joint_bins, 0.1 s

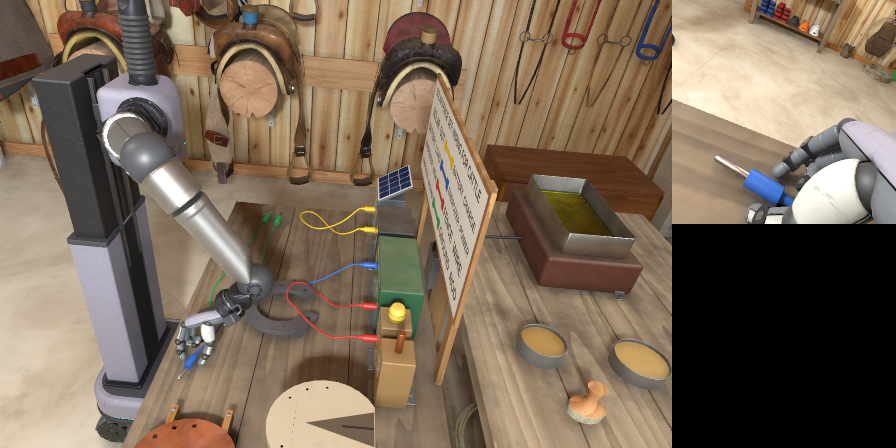R joints 124 56 1 86 112 80 26, 294 -497 12, -9 -44 -89, -98 21 0, 15, tips 13 20 105, 13 60 105, 5 37 62, -8 33 56. Torso joints 786. Base. Camera 563 -1122 759, -1 84 -54, 100 6 7

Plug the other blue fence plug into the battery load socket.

128 128 128 128 128 128 128 27 128 130 128 128 126 128 128 128 128 128 128 128 128 128 128 128
